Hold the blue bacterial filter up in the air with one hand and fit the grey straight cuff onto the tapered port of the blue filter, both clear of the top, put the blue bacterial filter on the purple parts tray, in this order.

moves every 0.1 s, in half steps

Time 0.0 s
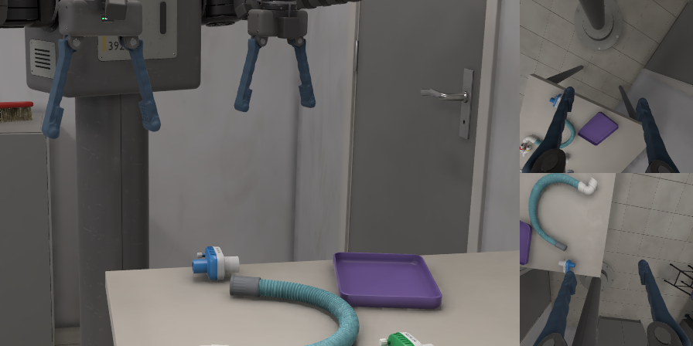C512 R449547525500600500414500448124e371502548 L508551623500600500585500552124e563490686

L500500500500500500460
L500504494503496501460
L497512484503490503460
L494528462508476506500
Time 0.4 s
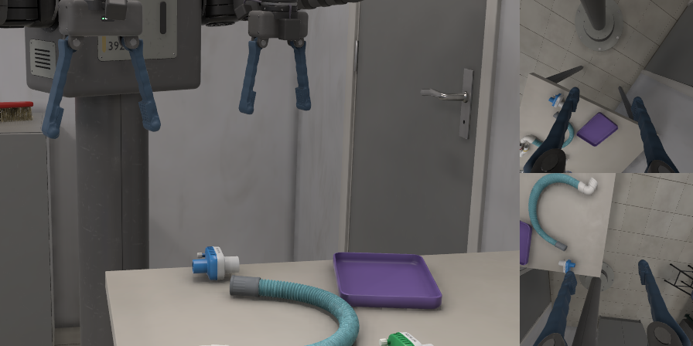C512 R449547525500600500414500448124e371502548 L508552622499600501584500554092e563490686

L490546436513462508460
L487562412517448514460
L483574394518438517500
L481582387517432522500
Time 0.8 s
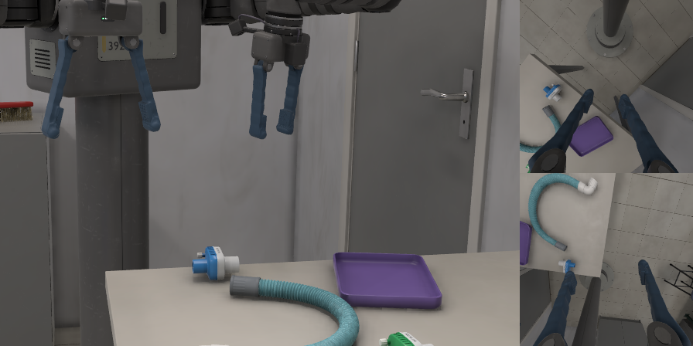C512 R449547525500600500414500448124e371502548 L506561609490599509566500575044e558497675

L479584383516430524500
L478586379514428525500
L478584377510428526500
L478584377509428527500
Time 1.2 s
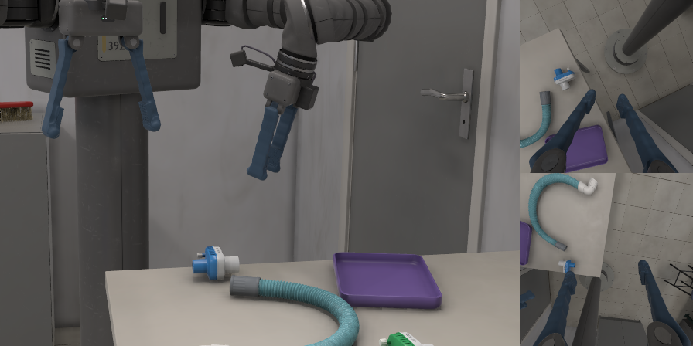C512 R449547525500600500414500448124e371502548 L502574590473596511533499594044e551510662

L479586376505428528500e443600453
L481582380503430528500
L482578386500432527500
L486566404497444522500
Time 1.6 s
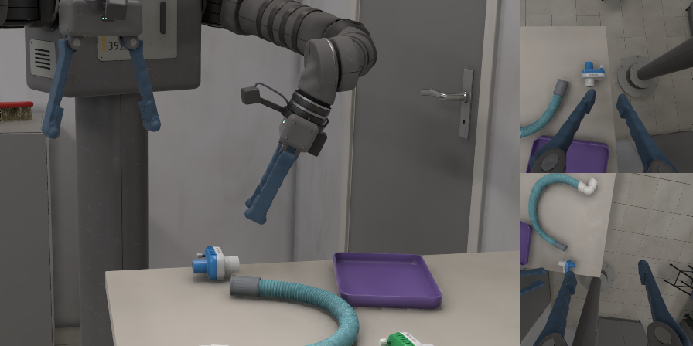C512 R449547525500600500414500448124e371502548 L499587571456590501496498600044e541524654

L490550428497458516500
L494530454495472510500
hold
hold
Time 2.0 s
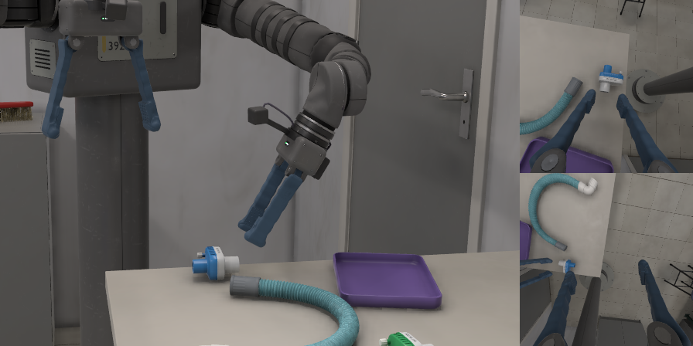C512 R449547525500600500414500448124e371502548 L498592564451587492481498598044e537531652

L501502496
hold
hold
hold
L496508499
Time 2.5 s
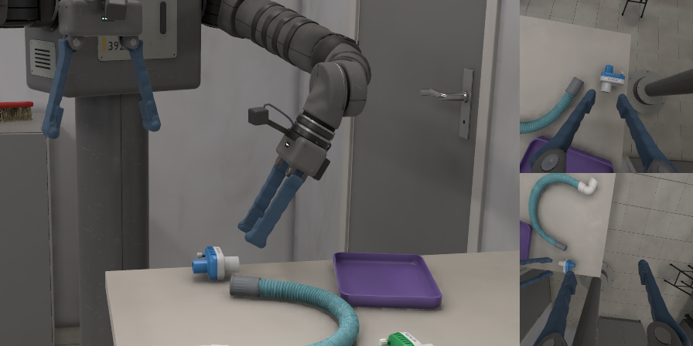C512 R449547525500600500414500448124e371502548 L498592563452587491481499598044e537532652

L491518499
L482536497
L475550495
L471556495
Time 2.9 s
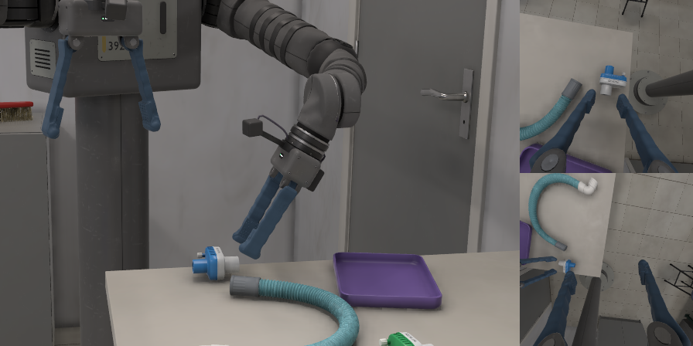C512 R449547525500600500414500448124e371502548 L496598563451587491481499598044e535534652

L472552496
L478540497
L487528498
L493516498
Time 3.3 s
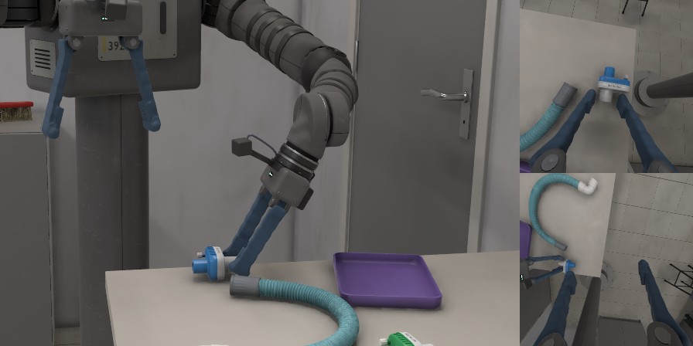C512 R449547525500600500414500448124e371502548 L492604563451587491481499598044e532538651

hold
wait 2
L500500500500500500460
L500500500500500500460
L500500500500500500460
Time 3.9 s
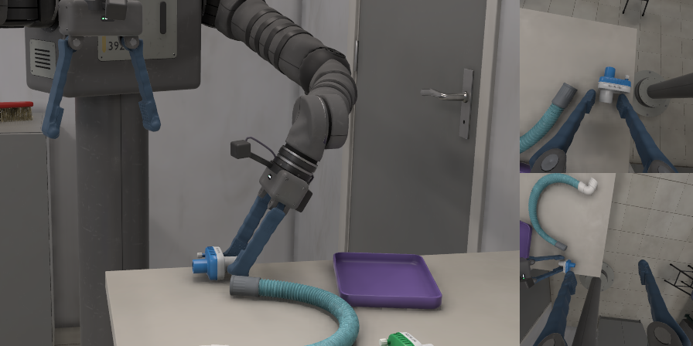C512 R449547525500600500414500448124e371502548 L492605562452587491481499598044e531538651

hold
L500500500500500500463
hold
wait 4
R500500500500500500460 L500488500
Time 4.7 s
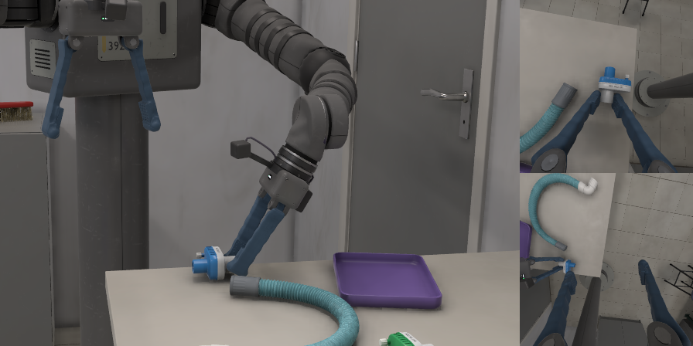C512 R449547525500600500414500448124e371502548 L492605562452587491481499598024e531538651

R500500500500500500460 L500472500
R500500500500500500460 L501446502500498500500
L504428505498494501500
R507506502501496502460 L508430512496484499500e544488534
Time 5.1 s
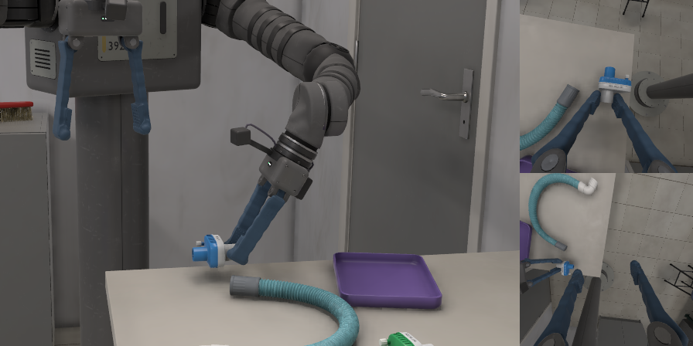C512 R449547525500600500414500448084e371502548 L492598562452587490480500598024e534535651

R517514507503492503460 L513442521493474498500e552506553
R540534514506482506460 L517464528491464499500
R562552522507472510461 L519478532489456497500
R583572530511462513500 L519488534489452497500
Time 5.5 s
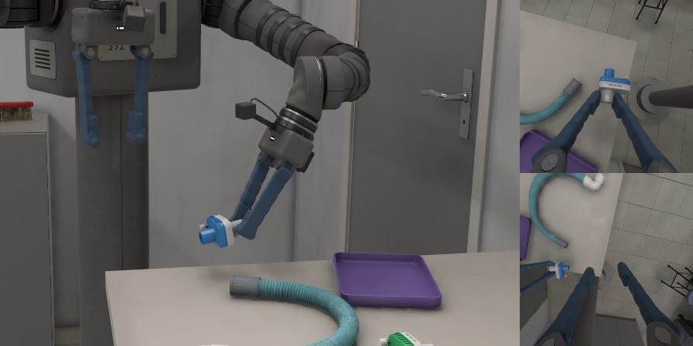C512 R454551527497600503419499442043e377503548 L494591566456587479463504593024e543537661

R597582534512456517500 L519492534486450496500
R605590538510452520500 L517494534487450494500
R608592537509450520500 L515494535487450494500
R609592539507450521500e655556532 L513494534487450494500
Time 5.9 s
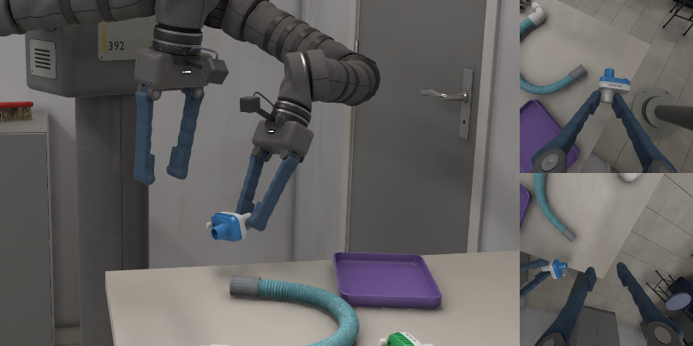C512 R470564533486599507436496423043e398509548 L497590571467586462440512579024e549542674

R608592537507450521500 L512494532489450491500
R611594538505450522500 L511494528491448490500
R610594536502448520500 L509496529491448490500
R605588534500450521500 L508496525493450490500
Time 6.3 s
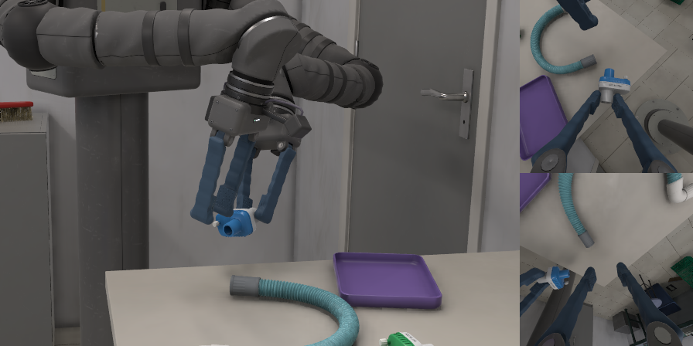C512 R487579538472596505460493409043e424518557 L499589576484585450421520559024e551545680

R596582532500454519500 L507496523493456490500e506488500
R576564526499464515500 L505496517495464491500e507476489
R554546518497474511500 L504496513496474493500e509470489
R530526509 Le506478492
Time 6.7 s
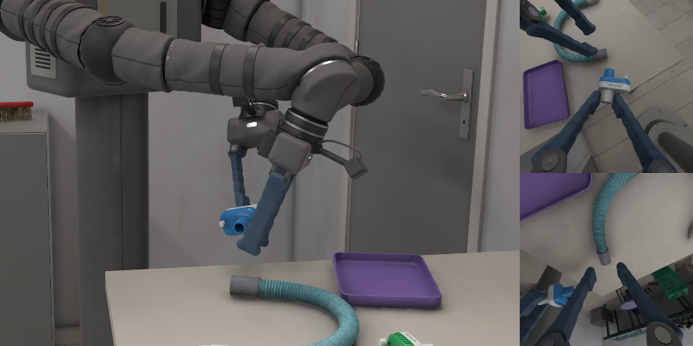C512 R500590543462593499481492402043e447523574 L500588579500584445412526540024e552543680

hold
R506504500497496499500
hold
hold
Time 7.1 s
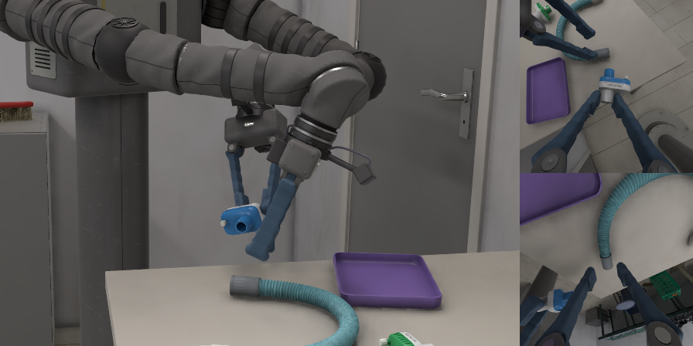C512 R502592544462592497485490402043e450524576 L500588580502583445411527537024e553542680

hold
hold
R496508499
R493518498
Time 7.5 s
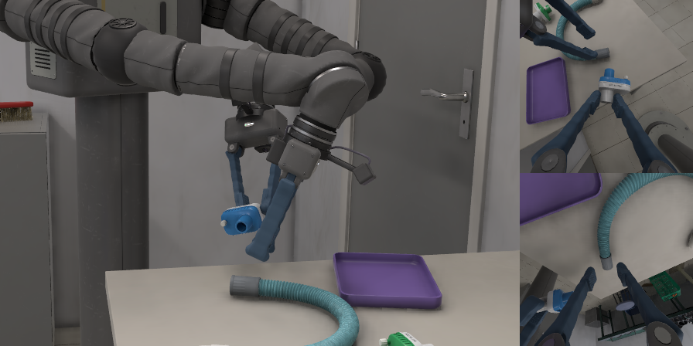C512 R502592543462592497485490402043e449524576 L500588580502583445411526537024e553542680

R485538499
R480552498
R477558499
R479554498
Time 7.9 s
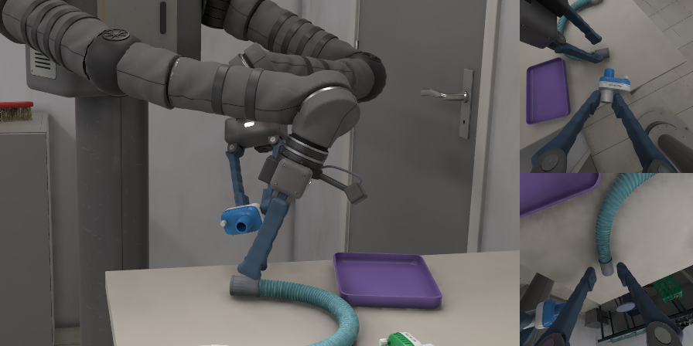C512 R499599543462592497485490402043e446528575 L500588580502583445411526537024e553542680

R483540499
R489528499
R493516498
hold
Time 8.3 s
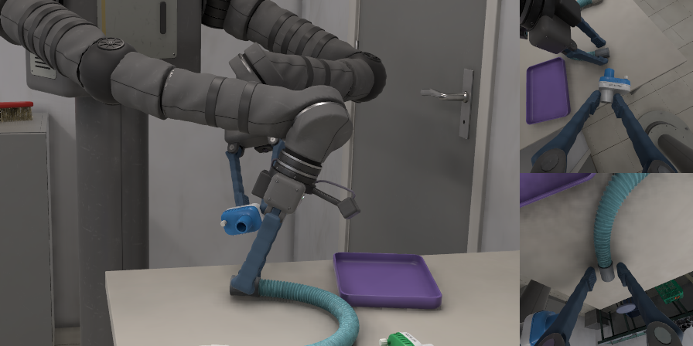C512 R497604543462592497485490402043e444531574 L500588580502583445411526537024e553542680

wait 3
R500500500500500500460
R500500500500500500460
R500500500500500500460
hold
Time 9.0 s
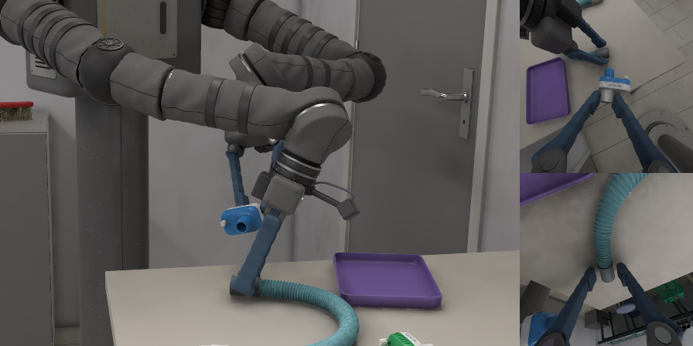C512 R497605543462592497485490402042e444531574 L500588580502583445411526537024e553542680

hold
R500500500500500500472
hold
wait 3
R500486500
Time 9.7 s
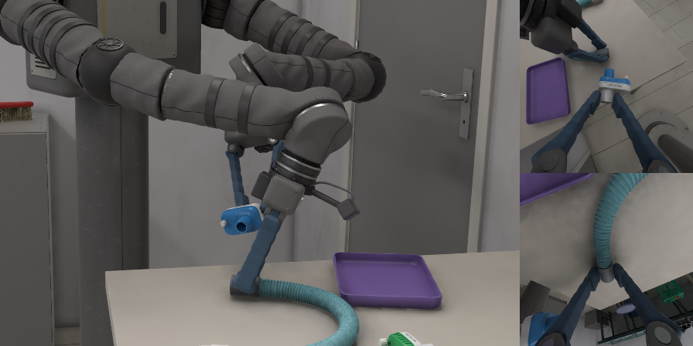C512 R497605543462592497485490402027e444531574 L500588580502583445411526537024e553542680

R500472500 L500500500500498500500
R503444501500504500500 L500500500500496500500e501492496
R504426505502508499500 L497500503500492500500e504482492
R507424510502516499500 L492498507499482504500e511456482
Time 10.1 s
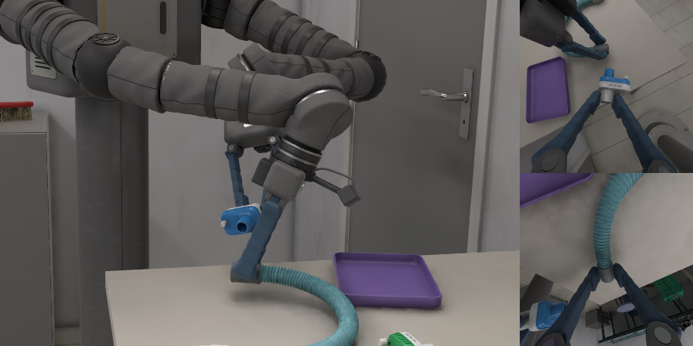C512 R497598543462593497483490402027e443529572 L500588580503583445410526535024e553541679

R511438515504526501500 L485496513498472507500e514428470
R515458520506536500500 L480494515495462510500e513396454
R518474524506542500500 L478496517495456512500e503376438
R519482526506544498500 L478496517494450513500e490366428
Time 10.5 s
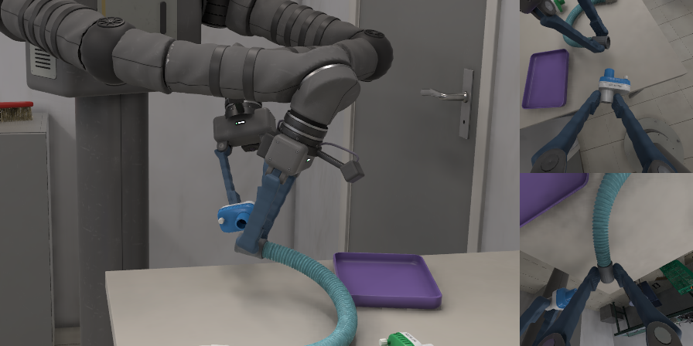C512 R499590546463593506467493406027e446523573 L497588582509582444404523518024e555528673

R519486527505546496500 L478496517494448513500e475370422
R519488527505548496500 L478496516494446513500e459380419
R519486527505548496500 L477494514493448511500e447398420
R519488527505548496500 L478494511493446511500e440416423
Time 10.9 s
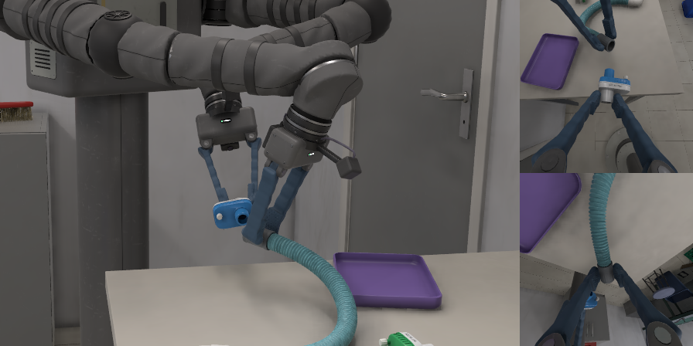C512 R502588550466593516447495415027e448521574 L494587584518581444402517494024e550509661

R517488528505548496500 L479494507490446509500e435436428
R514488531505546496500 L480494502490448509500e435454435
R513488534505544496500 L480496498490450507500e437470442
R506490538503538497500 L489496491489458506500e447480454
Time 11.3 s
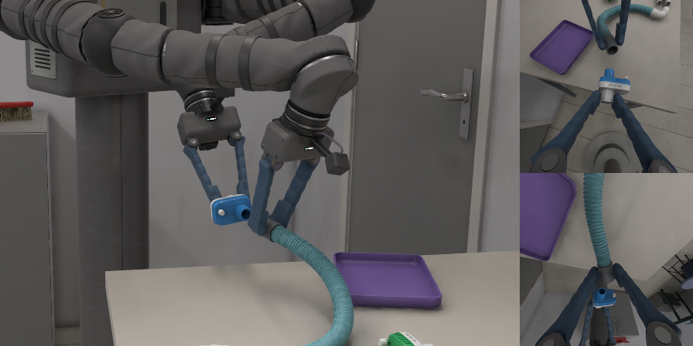C512 R504586554473593526427498431027e445520571 L491586585529579447407511465024e540500650

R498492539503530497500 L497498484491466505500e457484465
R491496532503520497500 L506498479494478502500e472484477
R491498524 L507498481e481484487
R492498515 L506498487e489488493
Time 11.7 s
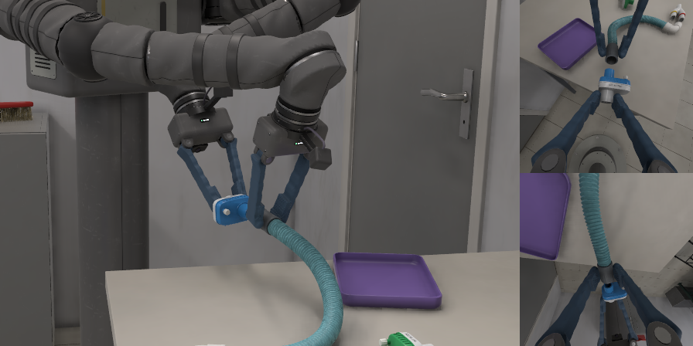C512 R504585560480593531417500444027e438522566 L490586582537578449415507448024e534498645

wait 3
L500500500
hold
hold
R500500500497500503500 L500498500505500496500
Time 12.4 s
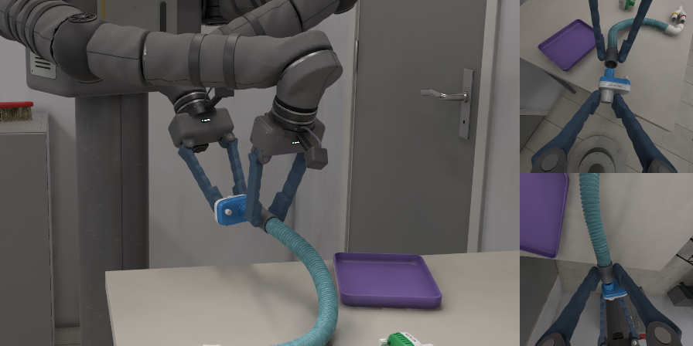C512 R503584561480593532417501445027e437522565 L491586582537578449415507448024e534497645

R501500502495500506500 L501494497513500494500e477472486
R499500503493498511500 L503488497525502488500e457450476
R497498505490498516500 L503484495534502483500
R495498506490498516500 L503484497534502483500
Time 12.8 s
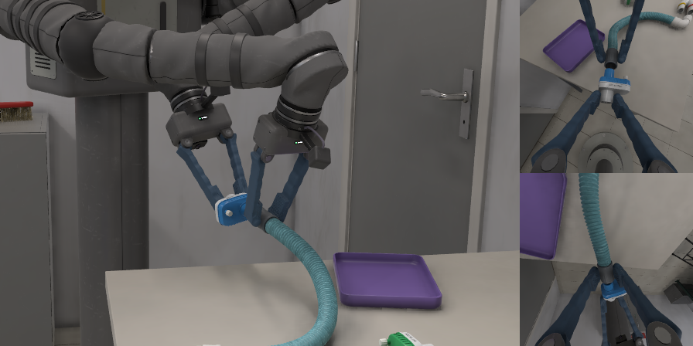C512 R503585561476593529417495444027e439521567 L491585581541580457415517450024e529491642

R497498505492498513500 L503486497529500486500
hold
L501496497509500495500
hold
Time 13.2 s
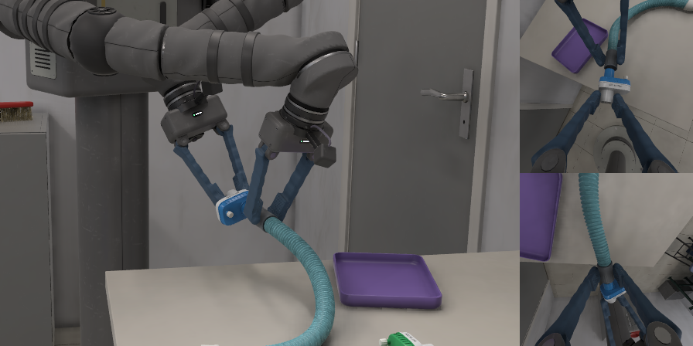C512 R503584562470592525418489444027e442519569 L492583581546583467416528453024e524488640

hold
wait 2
R501500502
hold
R499500504 L501500497
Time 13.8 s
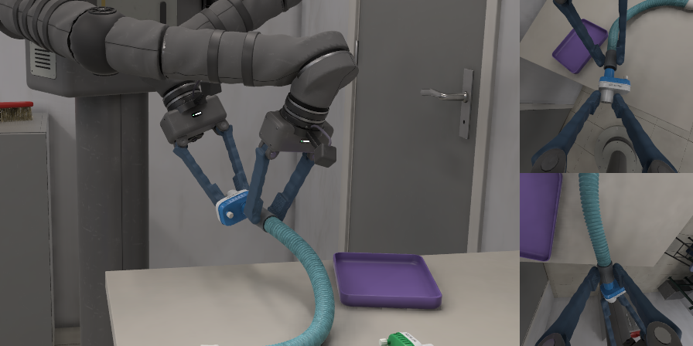C512 R503584562470592525418489444027e442519569 L492583581547582468417529453024e523488639

R497500505 L503500495
R496500508 L505500494
R496500508 L505502494
hold
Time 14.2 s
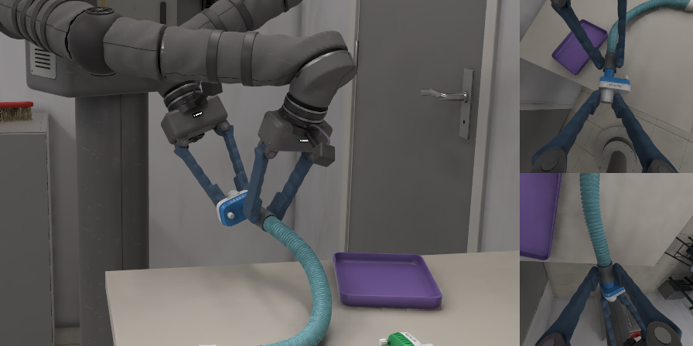C512 R502584563470592525418489444027e441520568 L492583580547582468417529453024e523488639

hold
L501500497
hold
hold
